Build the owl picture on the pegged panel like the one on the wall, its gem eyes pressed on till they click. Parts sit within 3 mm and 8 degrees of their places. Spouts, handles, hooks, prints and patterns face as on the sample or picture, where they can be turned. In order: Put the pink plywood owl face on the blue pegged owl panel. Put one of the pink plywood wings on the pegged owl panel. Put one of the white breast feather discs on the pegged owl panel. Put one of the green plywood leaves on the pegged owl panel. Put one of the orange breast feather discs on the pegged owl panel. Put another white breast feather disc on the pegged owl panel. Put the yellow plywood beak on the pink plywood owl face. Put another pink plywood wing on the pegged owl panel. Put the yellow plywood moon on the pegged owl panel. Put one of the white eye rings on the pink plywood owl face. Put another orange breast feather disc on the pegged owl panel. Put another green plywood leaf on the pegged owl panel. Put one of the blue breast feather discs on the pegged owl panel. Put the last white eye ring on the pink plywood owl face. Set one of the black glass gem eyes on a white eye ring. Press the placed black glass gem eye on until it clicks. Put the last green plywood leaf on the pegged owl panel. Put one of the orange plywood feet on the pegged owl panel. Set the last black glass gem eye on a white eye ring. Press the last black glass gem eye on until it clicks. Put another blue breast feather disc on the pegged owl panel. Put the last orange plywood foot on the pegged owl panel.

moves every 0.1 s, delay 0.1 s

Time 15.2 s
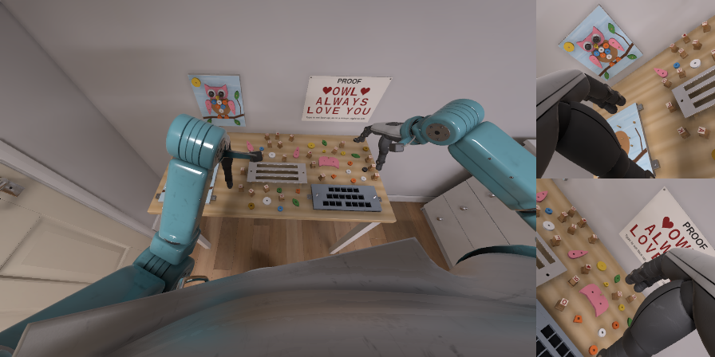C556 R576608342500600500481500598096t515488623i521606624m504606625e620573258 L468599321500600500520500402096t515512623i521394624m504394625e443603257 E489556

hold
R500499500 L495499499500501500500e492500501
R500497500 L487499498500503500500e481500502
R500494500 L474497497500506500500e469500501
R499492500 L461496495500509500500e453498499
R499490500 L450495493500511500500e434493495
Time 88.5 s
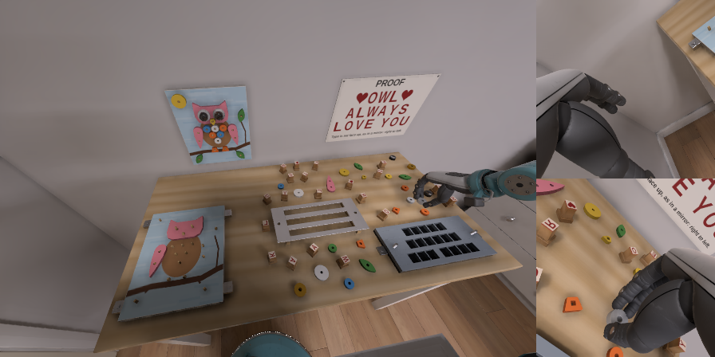C546 R612613330501600500483500599017t515530624i521561626m504562625e631539240 L373590258500600500532500405096t515512623i521394624m504394625e389591183 E491546

R438500485499487500500
R438500485500487500500
R439500486500487501500
R439501486500487501500
R438501485500487501500
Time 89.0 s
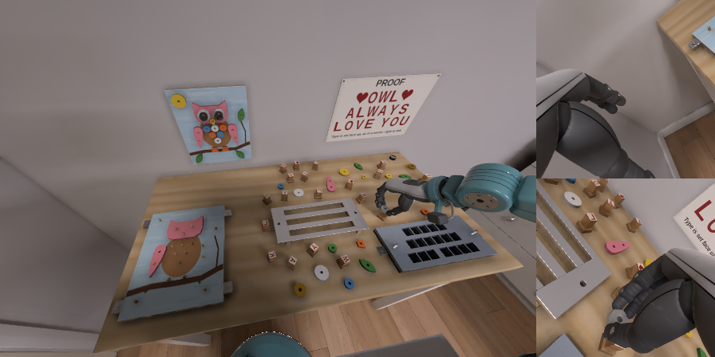C546 R579612322500600500461500592017t515530624i521561625m504562625e630541245 L373590258500600500532500405096t515512623i521394624m504394625e389591183 E491546

R438500485500487501500
R439500486500487500500
R439500486499487500500e484515542
R439500485499487500500t501509497i500494498m500497499e478516545
R439499486500487500500t501511497i500493498m500496499e473519546
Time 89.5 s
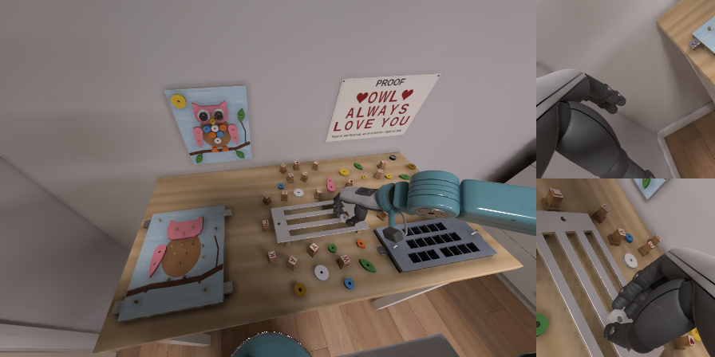C546 R546613314500600500440500580017t515530624i521561625m504562625e625550263 L373590258500600500532500405096t515512623i521394624m504394625e389591183 E491546

R438500485500487501500t501510497i500494498m500497499e467521546
R438500486500487501500e460519546
R439500486500487500500e454517544
R439500485500487500500e450517540
R439500485500487500500e446514536
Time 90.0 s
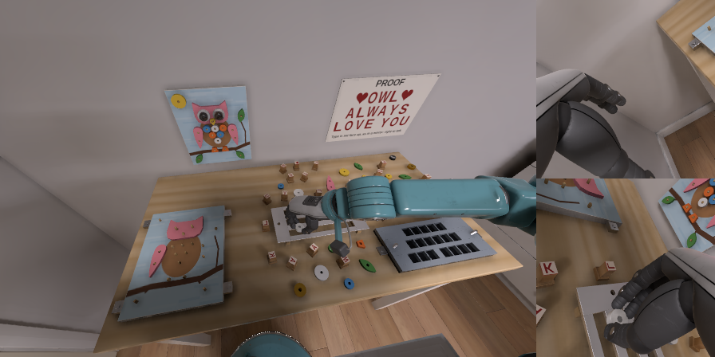C546 R511613306500600500421500562017t515530624i522561625m503562625e600561291 L373590258500600500532500405096t515512623i521394624m504394625e389591183 E491546

R438500486500487501500e443511531
R438500486500487501500e441508526
R439500485500487500500e440506520
R439499485500487500500t501511497i499492497m501495498e440504515
R439499485501487501500t501513497e440502509
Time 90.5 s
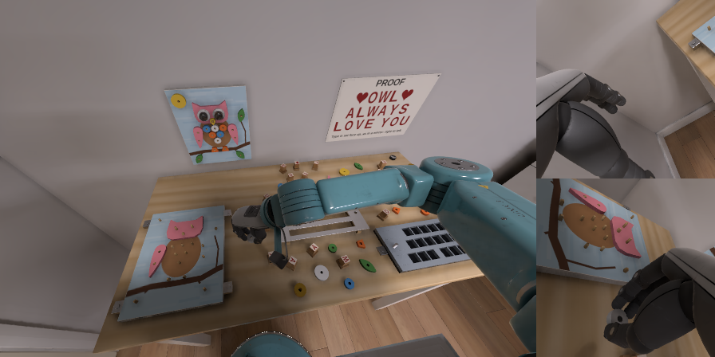C546 R478613298501600499409501541017t515530624i522561625m503562625e569565304 L373590258500600500532500405096t515512623i521394624m504394625e389591183 E491546

R439500485500487501500i499491497e441500504
R439500485500487501500e441499500
R440501486500488501500e443499495
R445503487500489501500e448499491
R460511490500491501500
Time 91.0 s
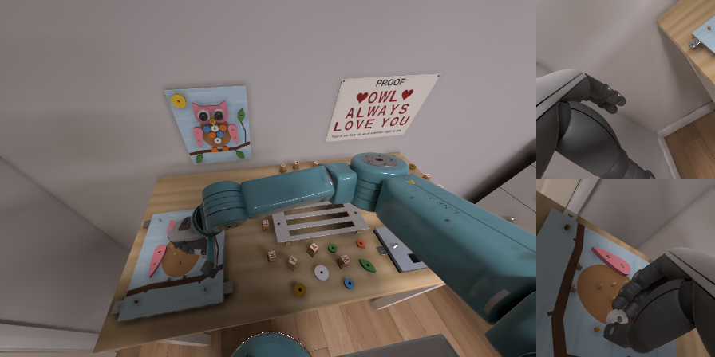C546 R446613291501600500402501520017t515530625i521560625m504562625e538564304 L373590258500600500532500405096t515512623i521394624m504394625e389591183 E491546

R476519494500494501500
R489518499
R497512500t501512497i499493498
Rt501509498i499494499m500496499
hold
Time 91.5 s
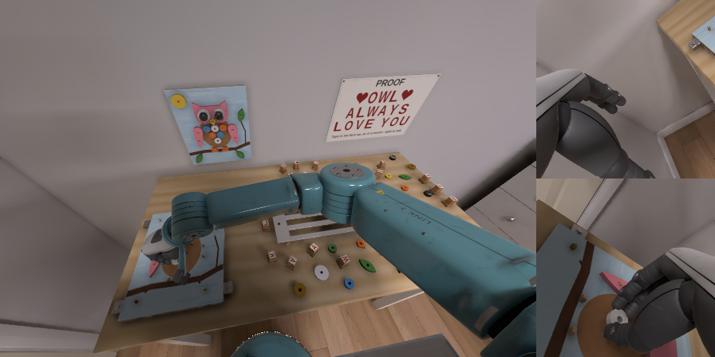C546 R436620288500600500401500512017t515530625i521561625m504562625e532568301 L373590258500600500532500405096t515512623i521394624m504394625e389591183 E491546

hold
Rt501510497
R500501500
R500503499
R500505498
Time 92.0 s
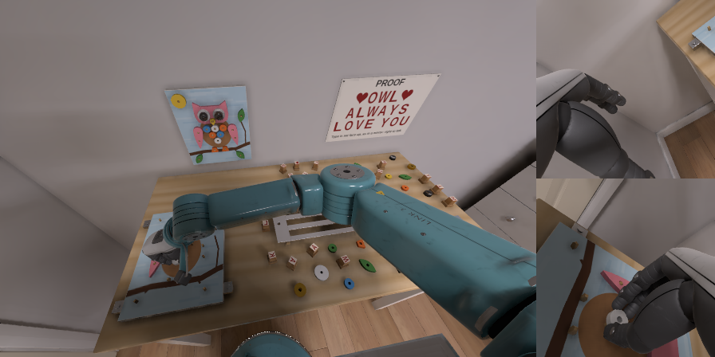C546 R437620289500600500401500512017t515530624i521561626m504562626e532568301 L373590258500600500532500405096t515512623i521394624m504394625e389591183 E491546

R500505499
R500504500501500500500
R500503500
R500504500e500507497
R500506500e501511495
